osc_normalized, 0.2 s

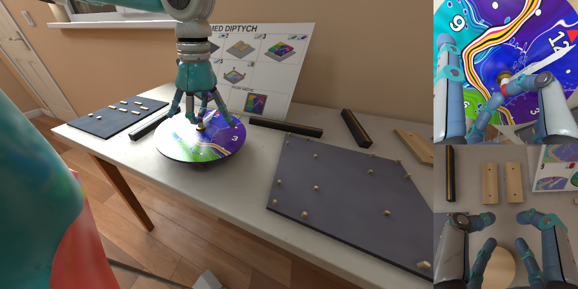R 559 -240 1045, 62 13 -78, -38 -82 -44, 40, tips 0 -27 123, 27 0 123, 0 27 123, -27 0 123. L 343 297 930, 0 0 -100, 90 43 0, 8, tips 0 9 111, 81 0 120, 0 -12 111, -81 0 120. Base. Head 42 39. Camera 138 57 1103, 58 52 -63, 67 -74 0

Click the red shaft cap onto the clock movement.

[0.000, 0.000, 0.000, 0.000, 0.000, 0.000, 0.37, 0.000, 0.000, 0.000, 0.000, 0.000, 0.000, 0.000, 0.000, 0.000, 0.000, 0.000, 0.000, 0.003, 0.004, -0.009, 0.000, 0.000, 0.000, 1.00, 0.000, 0.000, 0.000, 0.000, 0.000, 0.000, 0.000, 0.000, 0.000, 0.000, 0.000, 0.000, 0.000, 0.000, 0.000, 0.000, 0.000]
